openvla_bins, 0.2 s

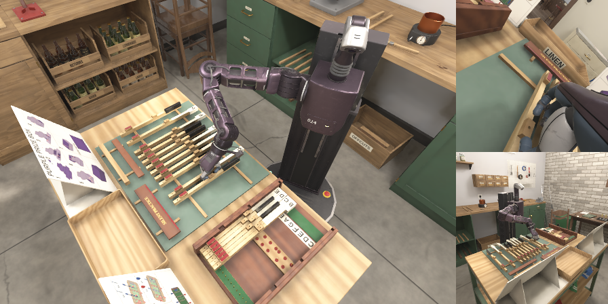R -67 94 1100, 0 62 78, -77 50 -40, 20, tips 13 16 90, 14 61 91, 6 36 63, -8 34 55, -18 32 50. Base. Camera 967, 0 -62 -78

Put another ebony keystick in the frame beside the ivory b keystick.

128 132 132 128 128 128 50 128 128 128 128 126 128 128 128 128 128 128 128 128 128 128 128 128 128
